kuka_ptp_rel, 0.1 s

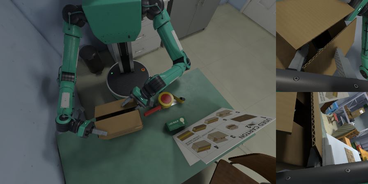R joints 47 21 -24 74 -85 65 -122, 764 -111 985, 31 91 -26, 47 9 88, 3. L joints 49 27 -40 102 -107 66 27, 645 18 997, 30 -78 -54, -52 -61 60, 51. Torso joints 598. Base. Camera 860 71 1658, -41 2 -91, 11 99 -3

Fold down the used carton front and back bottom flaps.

R: PTP_REL {A1 1.24, A2 -0.07, A3 -0.63, A4 -0.92, A5 -0.72, A6 2.01, A7 3.70}
R: GRIP(1.1)
L: GRIP(49.6)
